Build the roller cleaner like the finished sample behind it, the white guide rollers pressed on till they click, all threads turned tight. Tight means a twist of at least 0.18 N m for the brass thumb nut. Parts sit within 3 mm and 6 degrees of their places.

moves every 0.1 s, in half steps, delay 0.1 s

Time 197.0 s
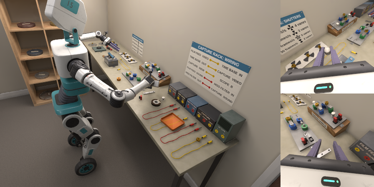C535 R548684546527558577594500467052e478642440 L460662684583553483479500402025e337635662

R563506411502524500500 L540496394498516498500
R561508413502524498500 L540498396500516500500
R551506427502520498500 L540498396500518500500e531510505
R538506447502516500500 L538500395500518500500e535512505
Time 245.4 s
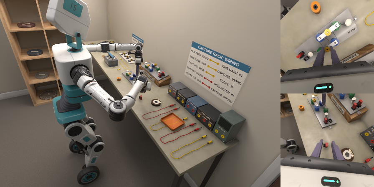C535 R518681521504575565600500494037e484636409 L508687601499600500528500596024e434628609

L498502500498606500500e495494505
Re500498500 L498502500498606500500
L498502502500606500500
L498502502500604500500
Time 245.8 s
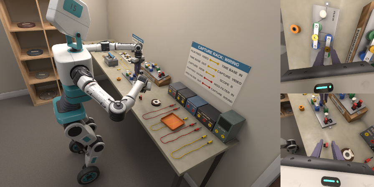C535 R518680522504575566600500494037e484636409 L508687601500600500583501556024e434626609

L498502502500604500500
L498502502500606500500
L498502502498606500500
L498502502498604500500
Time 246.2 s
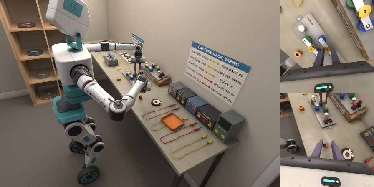C535 R518681521504575565600500494037e484636409 L508687601499600499596500471024e434627609

L498502502500604500500
L500502502500606498500
L500502502500606498500e499494504
L500502502500606498500
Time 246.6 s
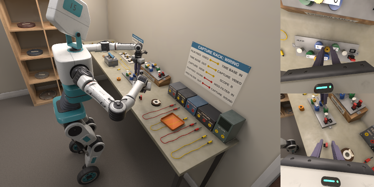C535 R518681521504575565600500494037e484636409 L508687601499600499547500412024e434626609

L500502502500598498500
L500502502500562500500
hold
hold
